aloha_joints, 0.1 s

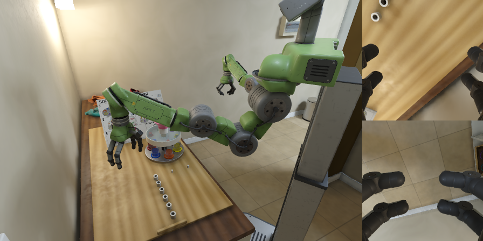R joints 34 15 84 15 118 150 43, 495 -478 194, 0 0 -100, 75 66 0, 34, tips 19 -25 130, 18 25 130, -18 24 130, -18 -25 130. L joints 34 27 79 9 66 -154 -54, 514 487 233, 1 -1 -100, -8 100 -1, 102, tips 19 59 146, 18 -58 147, -18 -59 146, -18 59 147. Torso joints 730. Base. Camera -23 894 719, 50 -74 -46, -83 -55 -1
[0.596, 0.470, 1.387, 0.155, 1.150, -2.686, -0.943, 0.81, 0.019, 0.059, 0.146, 0.018, -0.058, 0.147, -0.018, -0.059, 0.146, -0.018, 0.059, 0.147, 0.599, 0.266, 1.461, 0.260, 2.060, 2.622, 0.743, 0.27, 0.019, -0.025, 0.130, 0.018, 0.025, 0.130, -0.018, 0.024, 0.130, -0.018, -0.025, 0.130, 0.730, 0.000, 0.000, 0.000]

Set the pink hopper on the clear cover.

[0.600, 0.467, 1.384, 0.161, 1.143, -2.687, -0.951, 0.81, 0.019, 0.060, 0.146, 0.018, -0.059, 0.147, -0.018, -0.059, 0.146, -0.018, 0.059, 0.146, 0.599, 0.267, 1.459, 0.261, 2.060, 2.621, 0.744, 0.27, 0.019, -0.026, 0.130, 0.018, 0.026, 0.131, -0.018, 0.025, 0.130, -0.018, -0.025, 0.131, 0.730, 0.000, 0.000, 0.000]
